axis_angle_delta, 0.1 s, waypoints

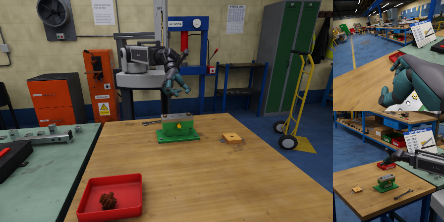R 624 373 201, 40 60 -69, 84 -54 1, 27, tips 16 16 107, 16 80 106, 6 36 86, -8 31 78, -18 32 70. Base. Camera 1295 414 394, -92 -15 -36, -15 99 -2

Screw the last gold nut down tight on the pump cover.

position: 0.1 0.4 0.2; rotation: 0.85 -0.38 0.37 1.3; gripper: 2.7; thumb: 0.0 0.0 0.0; index: 0.1 0.0 0.0; middle: 0.0 -0.1 0.0; ring: 0.0 0.0 -0.1; little: 0.1 -0.1 -0.1
base: 0.0 0.0 0.0
